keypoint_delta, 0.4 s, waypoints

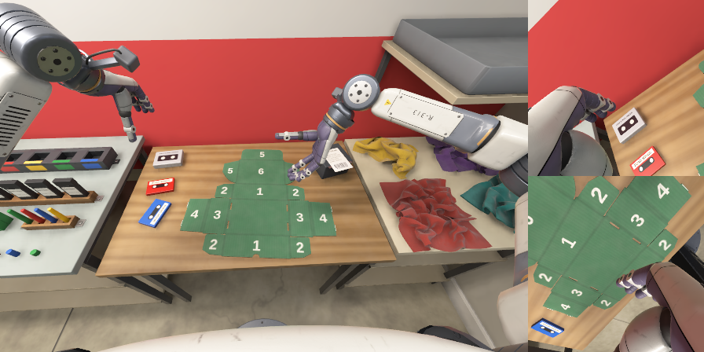R 60 382 396, -94 34 -2, 34 91 -23, 96, tips 15 -12 123, 21 106 124, 4 106 125, -13 107 122, -28 104 102. L -300 291 420, 0 100 0, 5 0 -100, 96, tips 15 12 123, 21 -106 124, 4 -106 125, -13 -107 122, -28 -104 102. Base. Camera 1377, 0 76 65, 100 0 0

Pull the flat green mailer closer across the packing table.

R489544460564562649478476508t500500500 L500500500
